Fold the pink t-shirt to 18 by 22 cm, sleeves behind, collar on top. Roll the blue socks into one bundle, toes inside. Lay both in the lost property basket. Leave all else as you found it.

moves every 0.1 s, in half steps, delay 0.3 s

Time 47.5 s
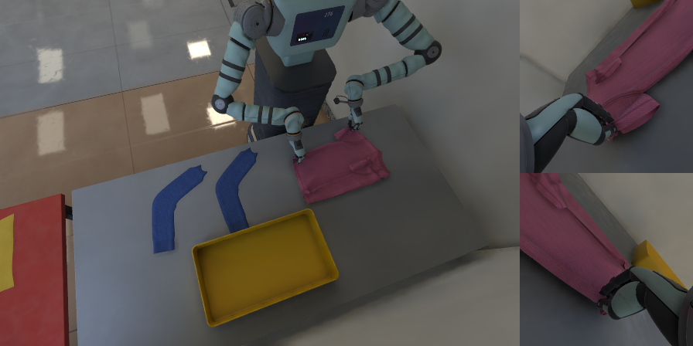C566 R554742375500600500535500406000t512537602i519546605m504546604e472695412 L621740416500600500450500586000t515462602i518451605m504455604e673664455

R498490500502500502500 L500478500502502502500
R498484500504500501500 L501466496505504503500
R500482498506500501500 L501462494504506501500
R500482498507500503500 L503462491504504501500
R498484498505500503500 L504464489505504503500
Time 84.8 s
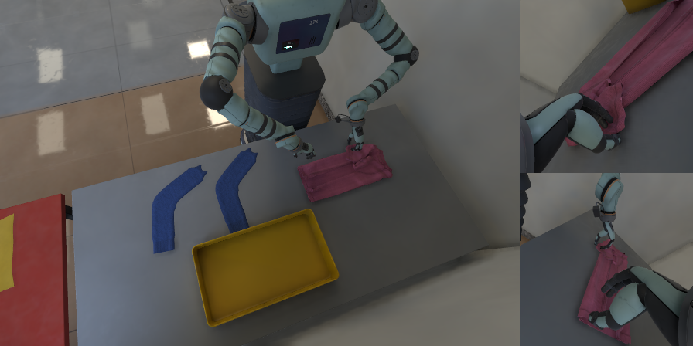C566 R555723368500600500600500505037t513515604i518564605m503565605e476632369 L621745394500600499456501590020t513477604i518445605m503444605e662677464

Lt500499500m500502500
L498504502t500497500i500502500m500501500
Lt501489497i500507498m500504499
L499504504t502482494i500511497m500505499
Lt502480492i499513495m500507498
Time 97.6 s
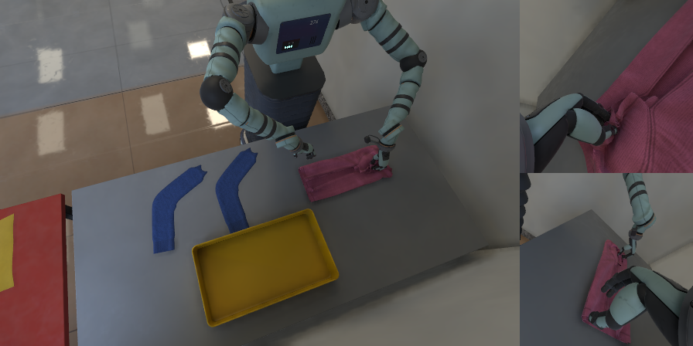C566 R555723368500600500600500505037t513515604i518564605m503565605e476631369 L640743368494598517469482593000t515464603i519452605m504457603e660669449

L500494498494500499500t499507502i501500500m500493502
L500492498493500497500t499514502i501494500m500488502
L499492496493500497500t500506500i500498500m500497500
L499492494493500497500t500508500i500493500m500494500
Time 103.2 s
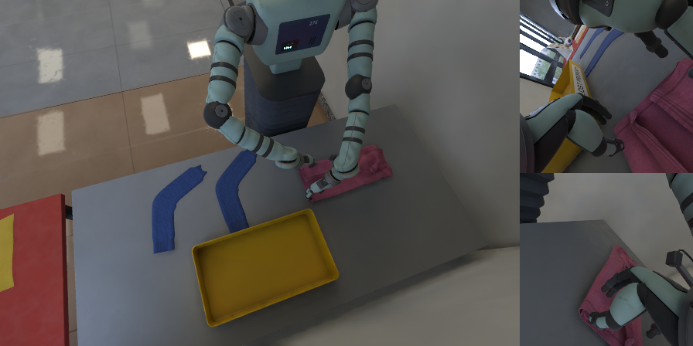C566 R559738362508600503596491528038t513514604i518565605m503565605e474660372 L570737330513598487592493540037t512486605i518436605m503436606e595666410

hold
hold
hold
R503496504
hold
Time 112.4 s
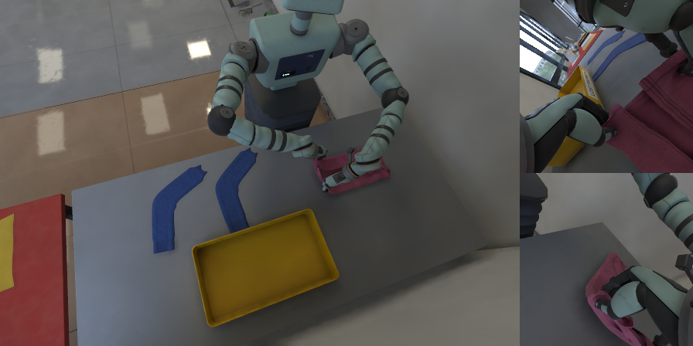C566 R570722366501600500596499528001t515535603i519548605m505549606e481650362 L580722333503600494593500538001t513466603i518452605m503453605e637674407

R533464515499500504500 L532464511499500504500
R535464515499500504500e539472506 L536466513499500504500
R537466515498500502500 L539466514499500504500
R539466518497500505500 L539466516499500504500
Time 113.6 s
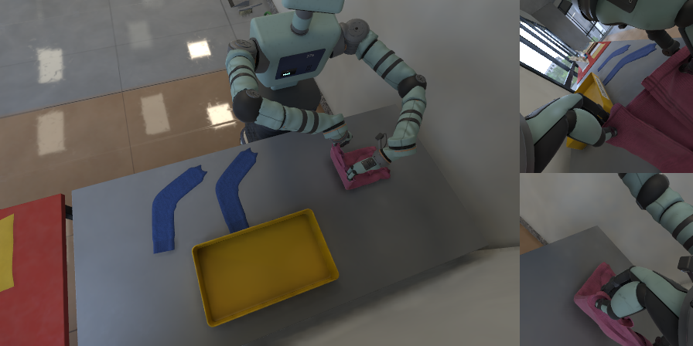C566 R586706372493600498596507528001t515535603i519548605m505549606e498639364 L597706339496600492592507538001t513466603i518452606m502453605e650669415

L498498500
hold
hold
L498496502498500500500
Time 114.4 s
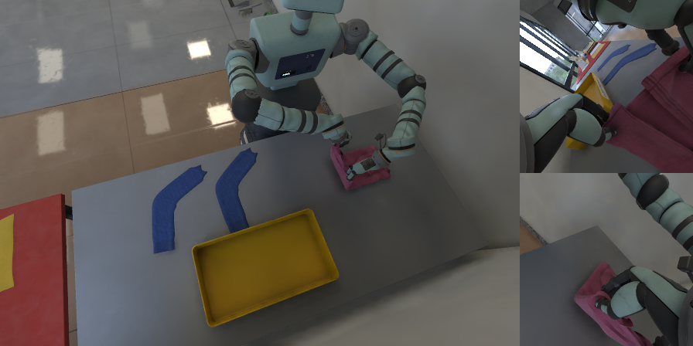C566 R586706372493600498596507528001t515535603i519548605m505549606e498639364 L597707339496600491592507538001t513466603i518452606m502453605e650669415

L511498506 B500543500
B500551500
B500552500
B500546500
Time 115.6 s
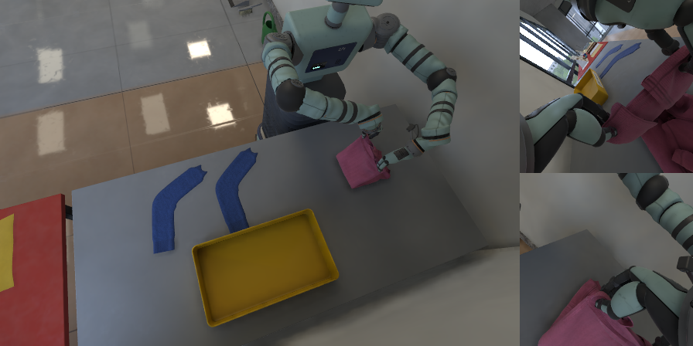C566 R617706382494600498596507528001t515535603i519548605m505549606e529639375 L627707349496600491592507538001t513466603i518452606m502453605e682669426

hold
hold
hold
hold
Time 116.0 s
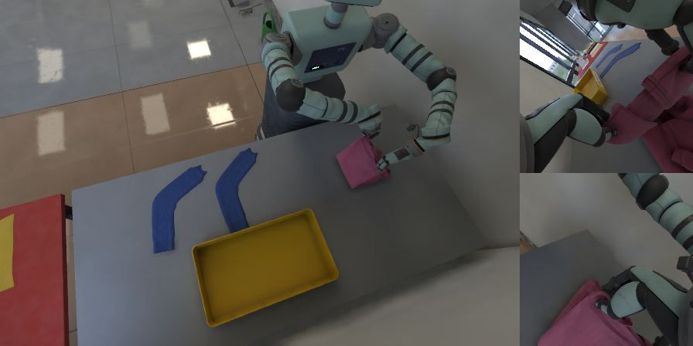C566 R618706382493600498596507528001t515535603i519548605m505549606e529639375 L629707349496600491592507538001t513466603i518452606m502453605e682669426

hold
R518508509499500504500 L518506509499500504500
R535518515497500507500 L535516515497500509500
R541522516497500509500 L543522516496500511500
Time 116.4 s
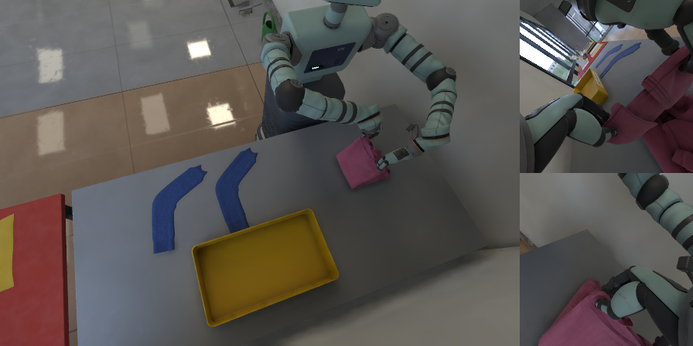C566 R617706382493600498596507528001t515535603i519548605m505549606e529639375 L628707349496600491592507538001t513466603i518452606m502453605e682669426

R539522516497500509500 L541524516496502511500
R537524515495500509500 L537524515496502511500
R532524513495500507500i497480490 L534524513496500511500
R530524514497500507500 L532524513498500510500
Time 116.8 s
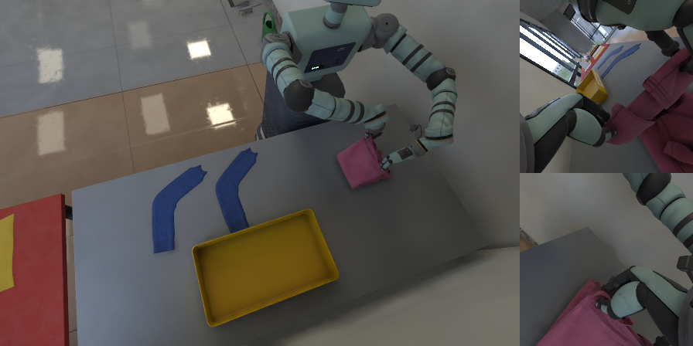C566 R623710384489599497595512528001t515535603i519548605m505549606e538640376 L634710351491599489592513537001t513466603i518452606m502453605e686673430

R528526514497500509500 L530526512498502510500
R528528512497500509500 L528528510496502511500
R526530512497500507500 L526530510496500511500
R524530512495500507500e545522519 L524530510496500511500
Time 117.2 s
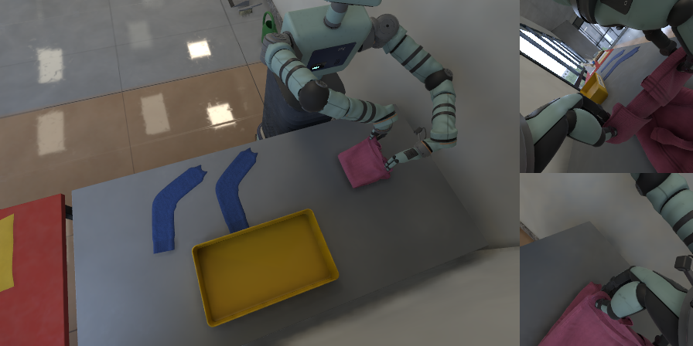C566 R632717387481598494594519527001t514535603i518548605m505548605e552644379 L643717354481597487591522536001t513466603i518452606m502453605e690681437

R522530511495500509500e546520523 L524530510498500510500
R522532511497500509500 L522532511498500510500
R520534509497500509500 L520534509496500511500
R518536509497500507500 L519534507496502511500
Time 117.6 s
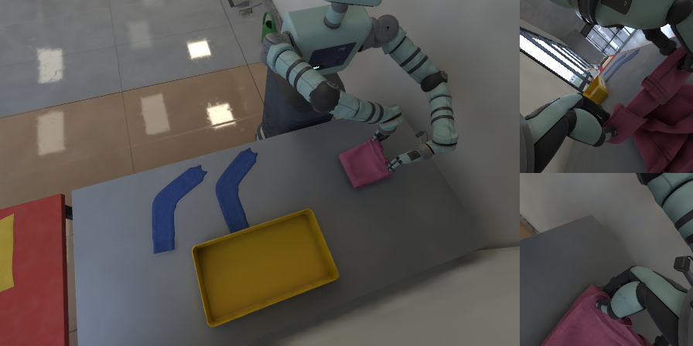C566 R638724389475596492593526527001t514535603i518548605m505548605e561648384 L649724356473595484588531534001t513466603i518452606m502453605e691688441

R516532510497500507500 L515532508497502509500
R509518507 L509520507499500504500
R501504504
hold
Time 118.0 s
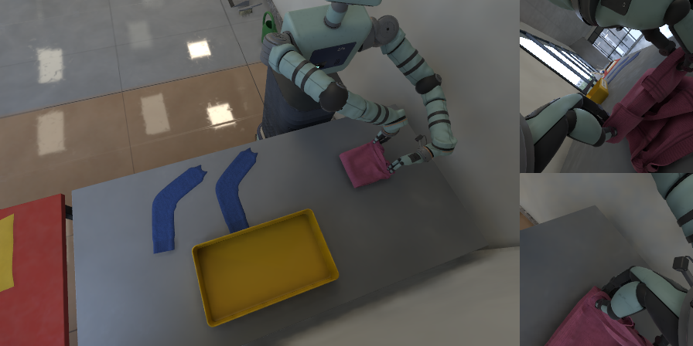C566 R642731390470595490591532527001t514535603i518548605m505548605e567653387 L653731357465592482586539533001t513466603i518452606m502453605e690693443

hold
L496496501
hold
hold
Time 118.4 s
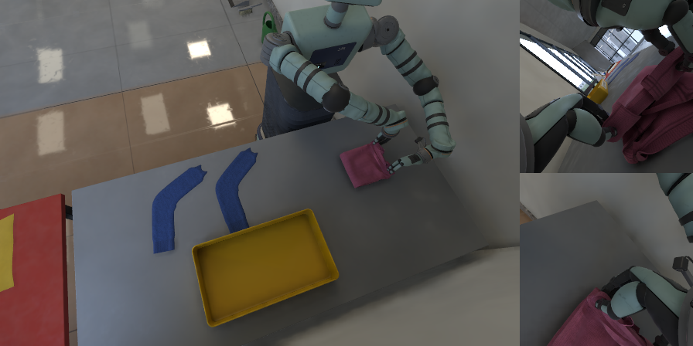C566 R644734391468594490590534526001t514535603i518548605m505548605e570656389 L655734358463591481585541533001t513466603i518452606m502453605e689695443

L496494501
hold
L496496501
hold
hold
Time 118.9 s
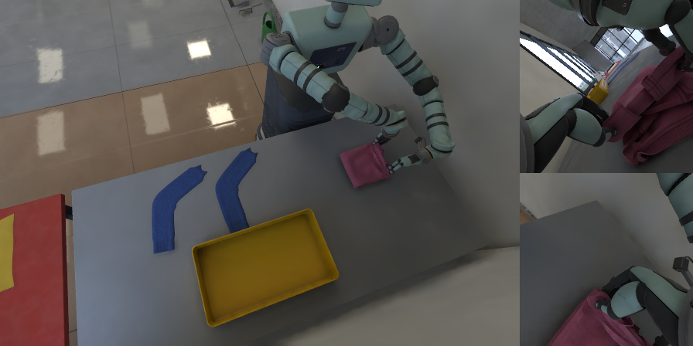C566 R644734391468594490590534526001t514535603i518548605m505548605e570656389 L655734358464591481585541533001t513466603i518452606m502453605e689695443

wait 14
R494510501500500498500 L494510501500500498500
R492524499501500496500 L492524499501500496500
R490528498501500494500 L492526499501500494500
R491524497501500494500 L492522499501498494500
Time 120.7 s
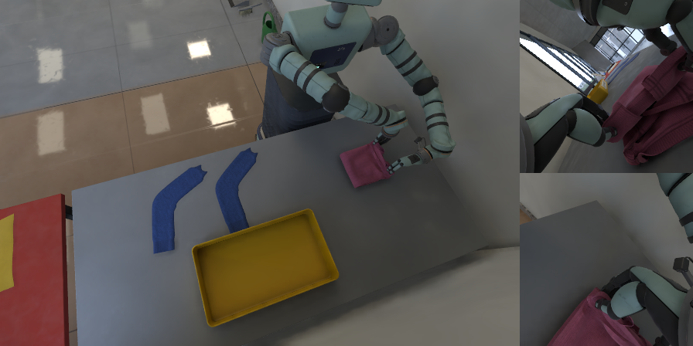C566 R644734391468594490590534526001t514535603i518548605m505548605e570656389 L654734357464591481585541533001t513466603i518452606m502453605e689695443

R494516499501500494500 L494516501501498494500
R494508501501500494500 L496510501501500494500
R496502503503500493500t501520491i499485493m499492496 L496502501503500491500t502479490i499516492m502508496
R498498502503500493500t500505498i499495498m499498498 L498496502503500491500t500494497i500507497m502502498
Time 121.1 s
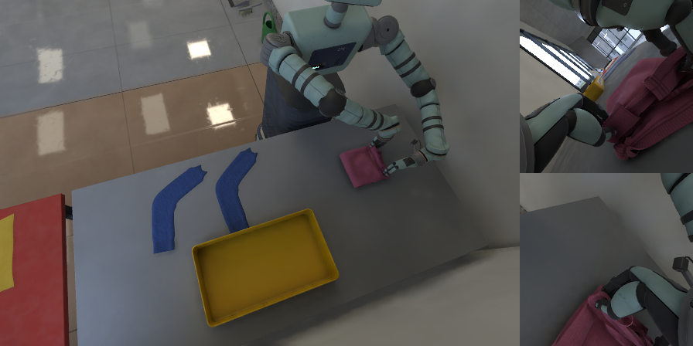C566 R643741390473596491592529527001t514535603i518548605m505548605e568660386 L653741357468593482587536534001t513466603i518452606m502453605e687697442

R498496502501500494500t499492501i499505500m499504500 L500494502503498491500t499507501i500496500m501494500
R500494502501500494500t498494501i497503500m500502499 L500494502503498491500t499506501i499498500m501498500
R502494502503500493500t499487501i498509500m500508500 L501492504503500491500t499511501i499492500m500492500
R505494503503500493500t499492501i499504500m500503500 L503492506503500491500t499507501i499496500m500497500
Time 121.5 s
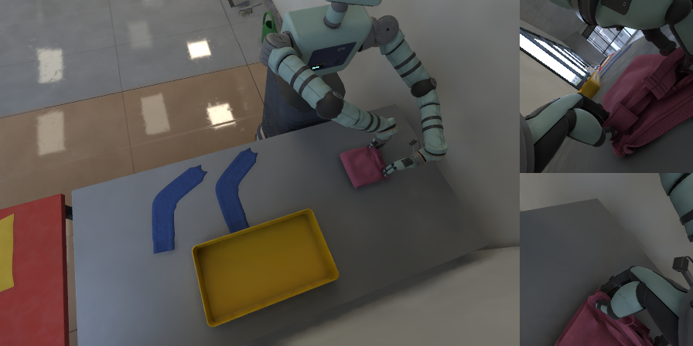C566 R643741390477597492593525527002t514534603i520548605m504549605e566661385 L653741357473595484589531534002t514467603i519452605m503452605e687696441

R507492503501500494500t500491500i500508500m500507500e500502500 L505492505503500491500t500508500i499493500m500493500
R507492503501500494500t500493500i501507500m500507500e500502500 L507492505503500491500t500507500i500493500m500493500
R511494504503500491500t500495500e500510500 L509494509503500491500
R515494506503500491500i500503500 L514492510502500490500
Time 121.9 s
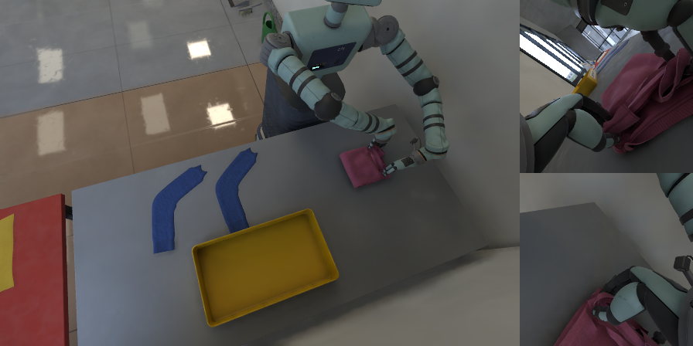C566 R644741390482598494594519527020t512522604i517555605m504555605e565661384 L655740358480597486590524535019t512477605i517445605m503445605e689693442

R522494509503500491500 L520492511502498490500
R528494508502500490500 L526494514503498491500
R530496508502500490500 L529496516503500491500
R528496508503500491500 L524496514505500491500
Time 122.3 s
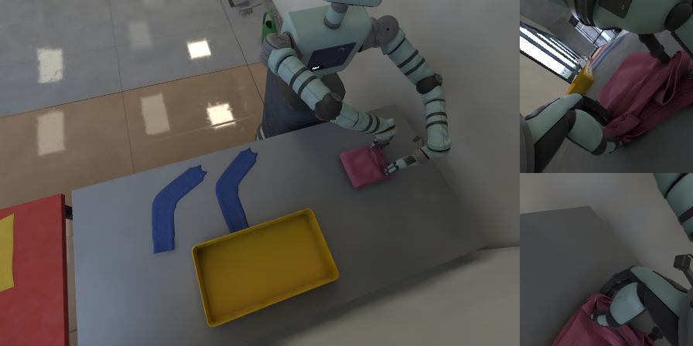C566 R649740392487599496595513528031t512518604i518561605m504561605e566663385 L659740359487598488592516537030t512482604i518439605m503439605e691691443

R519494505503500491500 L518494511505500491500
R511492504502500490500 L511492508503500491500
R503486504 L503484506501500492500
R498478502501500496500 L497476505501498494500
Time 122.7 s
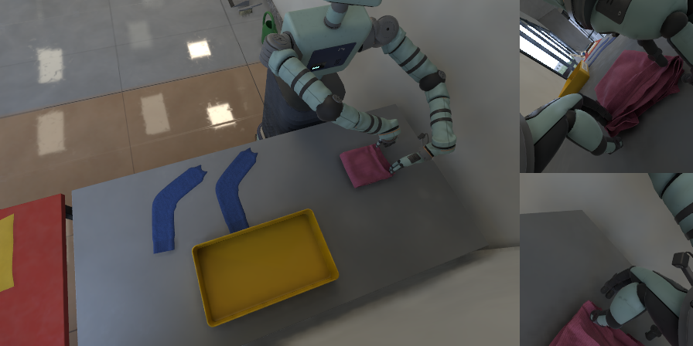C566 R655739393494600498596506528031t512518604i518561605m504561605e568667387 L665740362493599491592510537030t512482604i518439605m503439605e693689445

R494464501501500496500 L492464503503498493500
R492454501 L490454504503500493500
R488448502502500498500 L488448502501500494500
R486448500502500498500e484466490 L486446500501500496500e502466490
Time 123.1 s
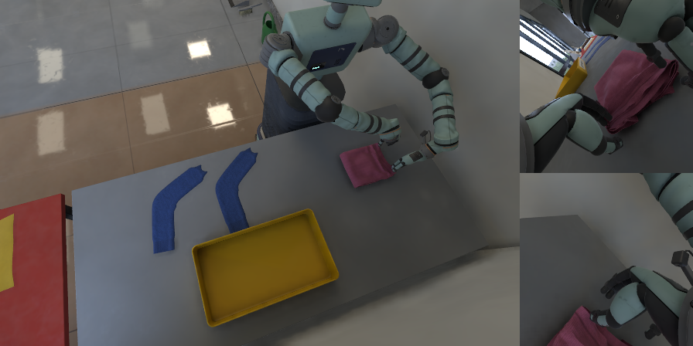C566 R656736393498600499596502528031t512518604i518561605m504561605e567667386 L666736363498600492592505538030t512482604i518439605m503439605e694686445

R490464502 L490464500502500498500
hold
hold
R498498500
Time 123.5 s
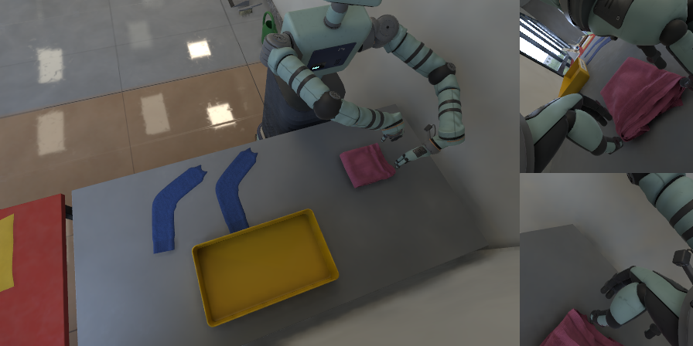C566 R654726393500600500596500528031t512518604i518561605m504561605e563659383 L664726363502600493592501538030t512482604i518439605m503439605e696680444

R496496501500500498500
L496496503
hold
L497496505
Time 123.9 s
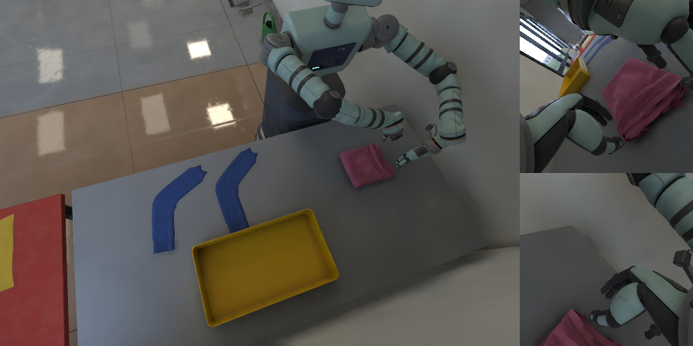C566 R654726393500600500596500528031t512518604i518561605m504561605e563658383 L664726363502600493592501538030t512482604i518439605m503439605e696679444

hold
hold
hold
B500496500
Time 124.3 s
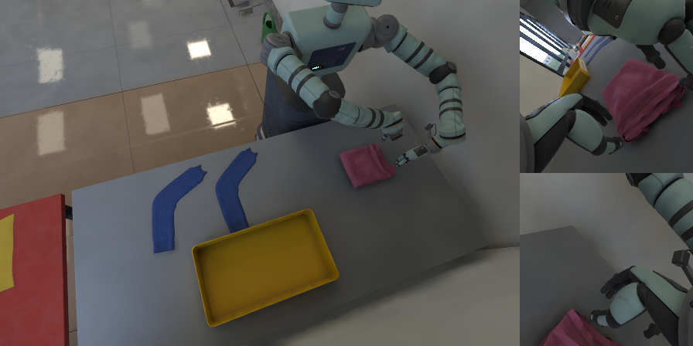C566 R654726393500600500596500528031t512518604i518561605m504561605e563658383 L664726363502600493592501538030t512482604i518439605m503439605e696678444

B500486500
B500471500
B500457500
B500448501
B501444501
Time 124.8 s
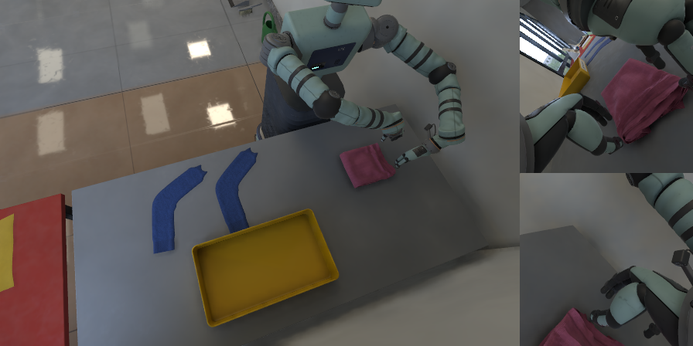C566 R653726392500600500596500528031t512518604i518561605m504561605e560658382 L662726363502600493592501538030t512482604i518439605m503439605e693678443

B501446500
B500452500
R507500505 B500463500
B500477500
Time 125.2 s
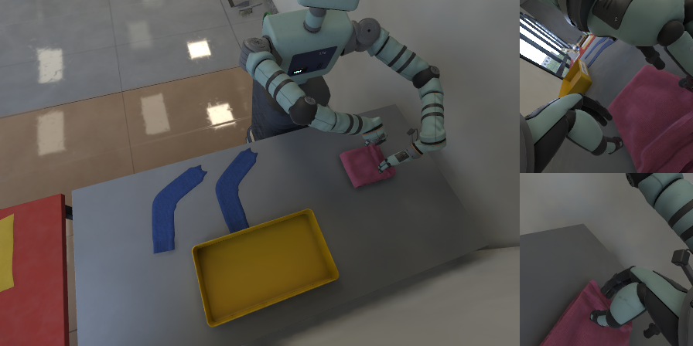C566 R628725384501600500596499528031t512518604i518561605m504561605e535658373 L637725354503600493592500538030t512482604i518439605m503439605e668678435

hold
hold
hold
hold
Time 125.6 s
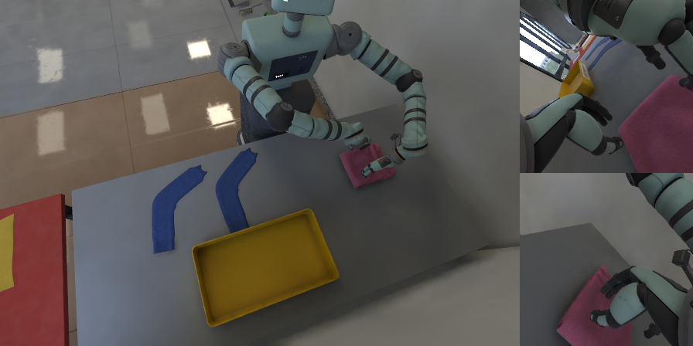C566 R614725379501600500596499528031t512518604i518561605m504561605e525658370 L624725350503600493592500538030t512482604i518439605m503439605e657679432

hold
hold
hold
hold
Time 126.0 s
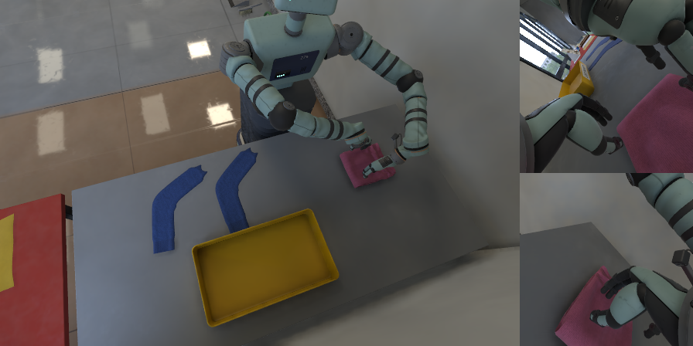C566 R617726380500600500596500528031t512518604i518561605m504561605e525658370 L626726351502600493592501538030t512482604i518439605m503439605e658679432

hold
hold
R487498482503500491500t500499500i500501500m500501500 L505488517500488500500
R480498463506500485500t500498500i500502500 L513478534502476500500t500501500i500499500m500499500
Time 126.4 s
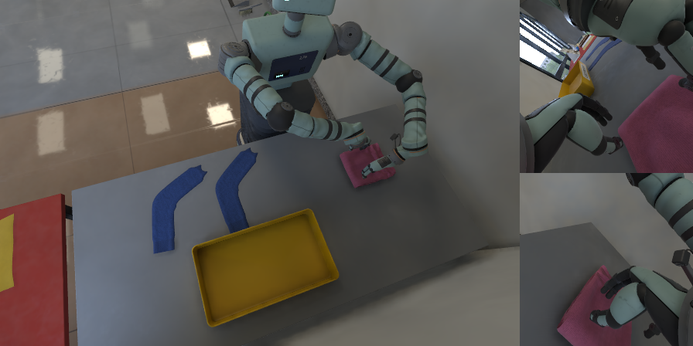C566 R616726380500600500596500528031t512518604i518561605m504561605e525658370 L625726350502600493592501538030t512482604i518439605m503439605e658679432

R479500459505498481500 L519474542502472502500
R482504462505498481500t501498500i500502500m500502500 L521476543502472502500
R484506464505500483500 L521478543502472502500
R487506466505500483500t500498500i500502500m500502500 L519478542500472502500m500499500
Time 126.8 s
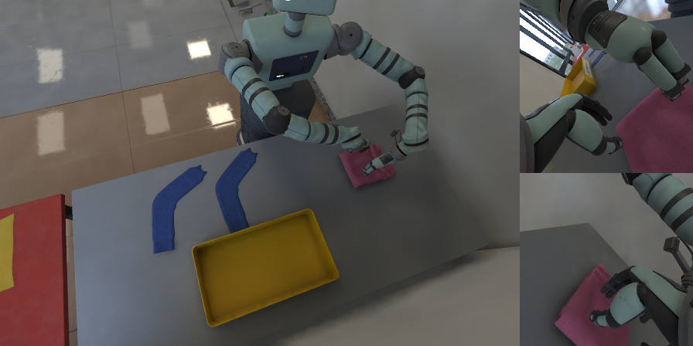C566 R614726375507600503596492528033t512517604i518562605m504562605e518664366 L628723355503600494587500549031t512483604i518439605m503439605e663675440

R488508472505500481500t500498500 L519478542500472502500
R488508474507500481500t500498500i500502500m500502500 L519478542502472502500t500501500i500499500
R489508479507500481500 L518476540502472502500
R489512483505500481500t500498500i500502500m500502500 L520476539502472502500
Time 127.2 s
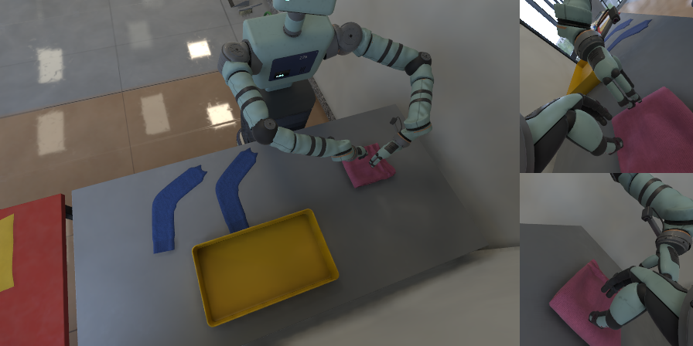C566 R612728367521598507593478529037t513515604i518564605m504564605e510674364 L633719364503600495575501567032t512483604i518438605m503438605e668669452

R492512489505500481500 L521476541502474502500
R495512493505500483500 L519476542502474502500t500501500i500499500m500499500
R496512499502500490500 L519478542502472502500
R498514502 L521478541502472502500
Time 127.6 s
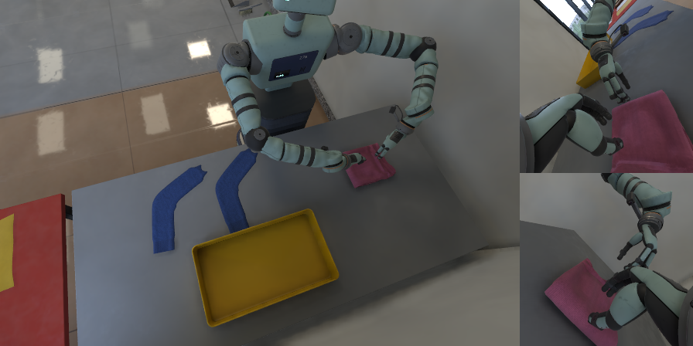C566 R610731362534593511589464527040t513513604i518566605m504566605e504686365 L638714373502600497558501581034t512484604i518437605m503437605e669661464

R501516504 L521476541502472502500
R503518504 L519476542502472502500t501501500m500499500
R503520504500500500500 L518478540502472502500
R505520505 L518478538502474502500
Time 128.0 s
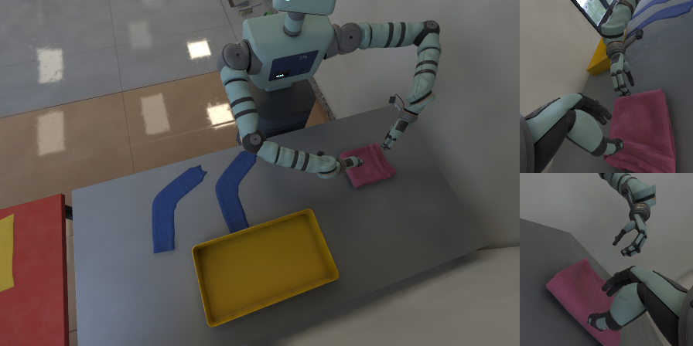C566 R610734362540591513587458527042t513512604i518566605m504567605e504692367 L642710382501600499540501592035t512484604i518436605m503436605e669652475

R503512504 L510484525502484502500t500501500
hold
L498498500500500500500
hold
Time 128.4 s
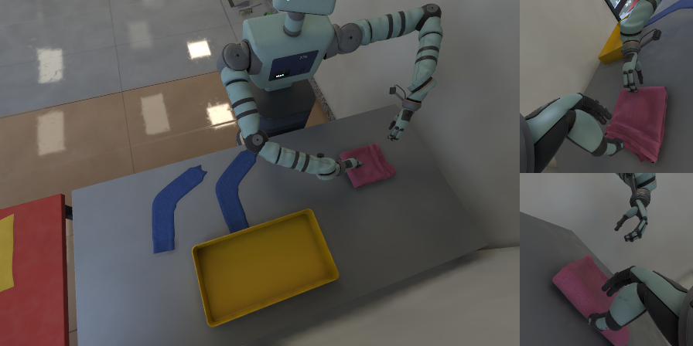C566 R612739362540591513587458527042t513512604i518566605m504567605e506695369 L647706390500600500521500598036t513485604i518436605m503436605e666645483

hold
hold
hold
R496494501
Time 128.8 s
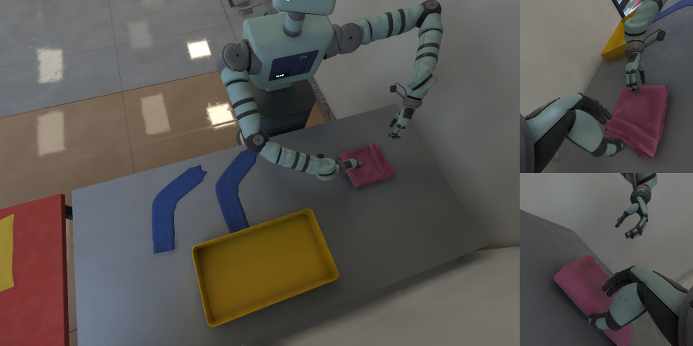C566 R612739362540591513587458527042t513512604i518566605m504567605e506695369 L647706390500600500520500598037t513486604i518436605m503436605e666645483

hold
hold
hold
R500506502e509500505
R503516504
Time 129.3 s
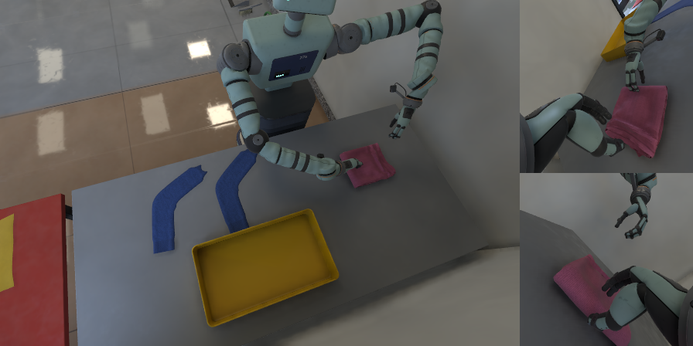C566 R612739362540591513587458527042t513512604i518566605m504567605e506695369 L647706390500600500520500598037t513486604i518436605m503436605e666645483

R505514505
R505510505t500501500
R505504505500500498500i500499500m500499500
R505500503t500502500i500498500m500497500
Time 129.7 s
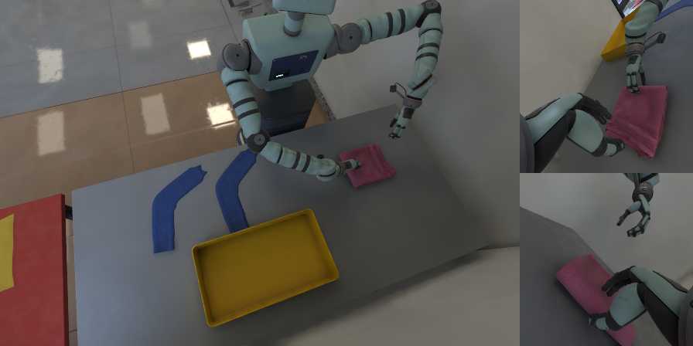C566 R613742362540591513587458527042t513512604i518566605m504567605e508696370 L647706390500600500520500598037t513486604i518436605m503436605e666645483

R505498503502500498500t500503500m500499500
R507498503501500496500t501509499i500494500m500497500
R505498503t501516497i500491499m500496499
R503498504499500496500t501516497i500490499m500494499
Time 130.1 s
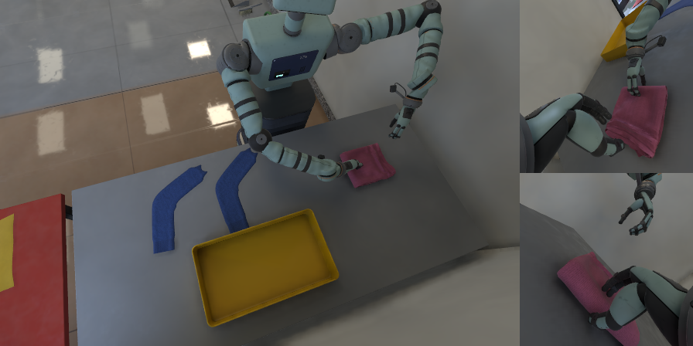C566 R614743363541590513586457527039t513514604i518565605m504565605e509697371 L647706390500600500520500598037t513486604i518436605m503436605e666645483

R503498504t501513497i500491498m500494499
Rt500509498i500493498m500494499
R501498504502500500500t500506499i500494499m500495500
R501498504t500505499i500495499m500496499
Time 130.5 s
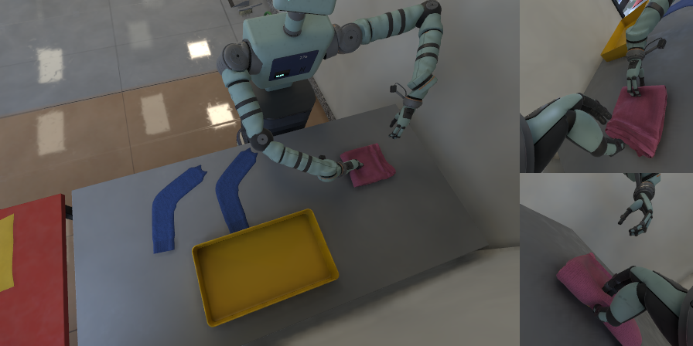C566 R616743363543589514585455527015t514530602i518555604m504559604e511699373 L647706390500600500520500598037t513486604i518436605m503436605e666645483

R501498504500500498500t500504499i500496500m500496500
R500500502t500505499i500496499m500496499
Ri500496499
R498498502t500505499i499495499m500497500
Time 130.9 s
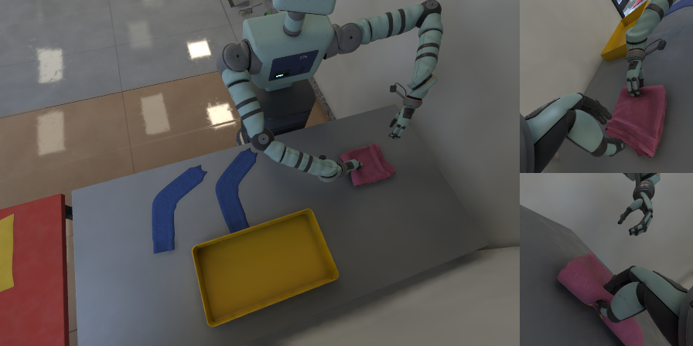C566 R616744364543589515585454526005t514535601i518550603m504555604e512699373 L647706390500600500520500598037t513486604i518436605m503436605e666645483

Rt500505498m500497500
R498498502500500498500t500506498i500494499m500497500
Ri500493498m500497499
Rt501507498m500497499
hold
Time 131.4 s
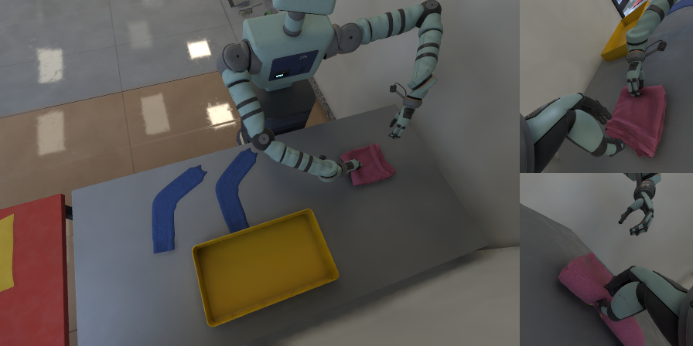C566 R617744364544588515584453526002t514536601i517549604m504551604e512700374 L647706390500600500520500598037t513486604i518436605m503436605e666645483

hold
Rt501508497i500493498m500497500
hold
R498492502499500504500
R500486502499500506500t500509497i499492498m500496499
R502478502497500509500
R503472504497500509500i499492497
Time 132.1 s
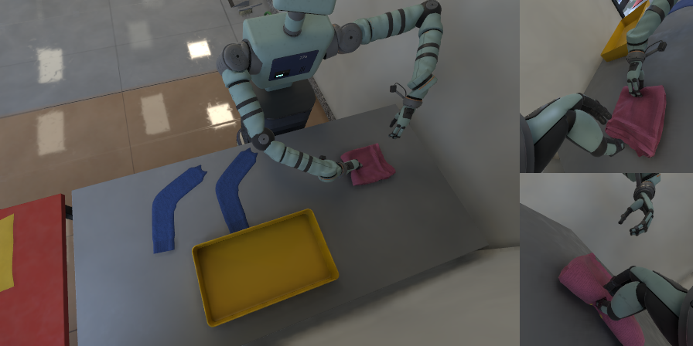C566 R617744364543589514585454527001t514536602i518549604m503549604e512699374 L647706390500600500520500598037t513486604i518436605m503436605e666645483

R503468504497500509500t501511496i500491497m500497499
R503468504497500509500m500497499
R501476504
Rm500497499
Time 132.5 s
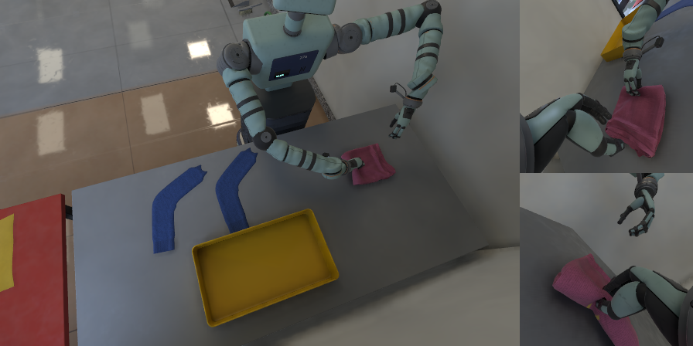C566 R618739364538592513588460527000t514535603i517548605m503548604e514693371 L647706390500600500520500598037t513486604i518436605m503436605e666645483

Ri499491496
hold
Rm501497498
Rm501497499
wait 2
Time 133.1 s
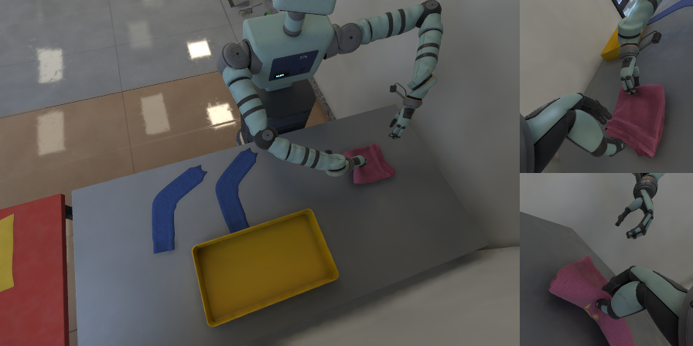C566 R618737364536593512588462528000t514536603i518548605m503547604e514690370 L647706390500600500520500598037t513486604i518436605m503436605e666645483

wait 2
R503478504499500504500
R509458507497500507500
R511452506495500509500e521450493
R511452506497500509500e521450495
R509454507497500509500
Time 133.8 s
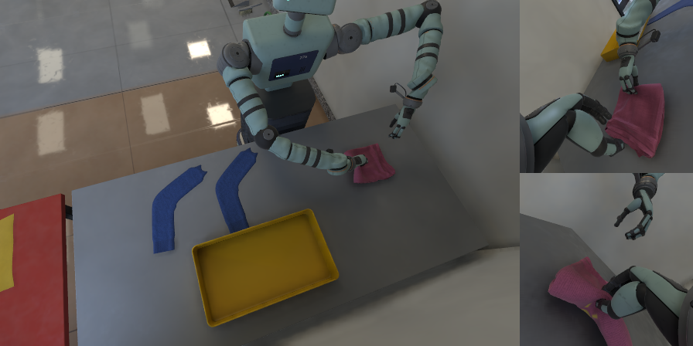C566 R619734364534593512589464528000t514536603i518548605m504547604e515689370 L647706390500600500520500598037t513486604i518436605m503436605e666645483

R505456507497500509500
R503456506497500509500
R503456506497500509500
R503456506497500509500
